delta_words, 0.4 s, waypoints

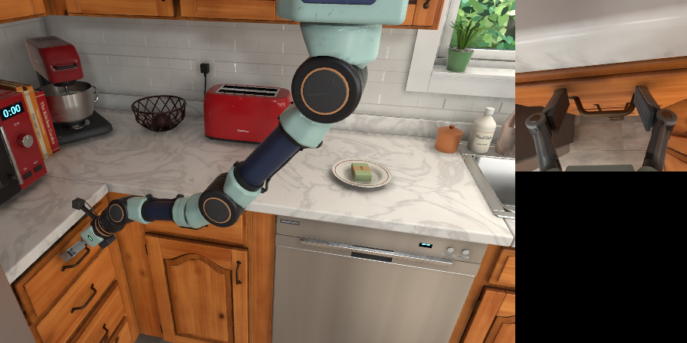R -519 720 814, -76 64 9, 22 13 97, 78. Camera 800, 0 50 87, 100 -1 0

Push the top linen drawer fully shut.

R left 24 away 6 tipaway 0 close 1
